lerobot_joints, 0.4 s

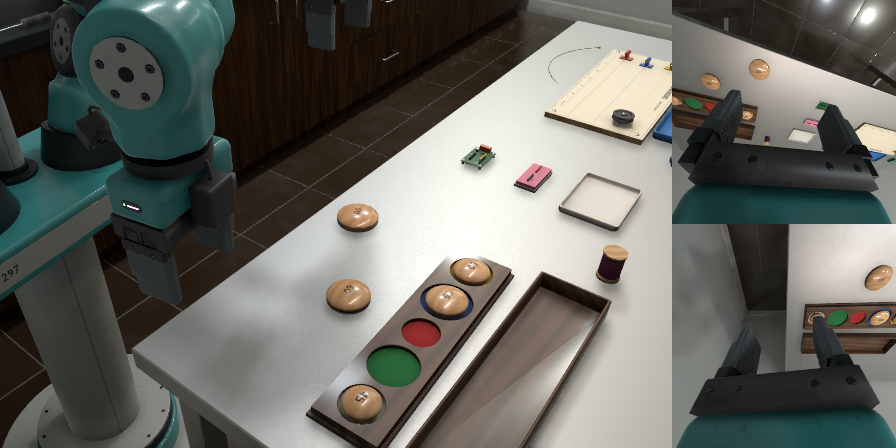R joints -10 30 88 -21 68 17, 649 -261 233, 0 0 -100, -5 100 0, 66. L joints -19 17 105 -21 66 29, 539 211 272, 0 0 -100, 0 100 0, 94. Camera 969 -566 590, -39 70 -60, 87 49 0
{"right_j1.pos": -10.1, "right_j2.pos": 29.8, "right_j3.pos": 87.7, "right_j4.pos": -21.4, "right_j5.pos": 67.6, "right_j6.pos": 16.5, "right_grip.pos": 70, "left_j1.pos": -18.7, "left_j2.pos": 17.2, "left_j3.pos": 105.1, "left_j4.pos": -20.8, "left_j5.pos": 65.8, "left_j6.pos": 28.5, "left_grip.pos": 100}

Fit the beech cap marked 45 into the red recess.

{"right_j1.pos": -10.1, "right_j2.pos": 39.2, "right_j3.pos": 82.0, "right_j4.pos": -22.0, "right_j5.pos": 64.3, "right_j6.pos": 7.8, "right_grip.pos": 59, "left_j1.pos": -18.7, "left_j2.pos": 17.2, "left_j3.pos": 105.1, "left_j4.pos": -20.8, "left_j5.pos": 65.8, "left_j6.pos": 28.5, "left_grip.pos": 100}
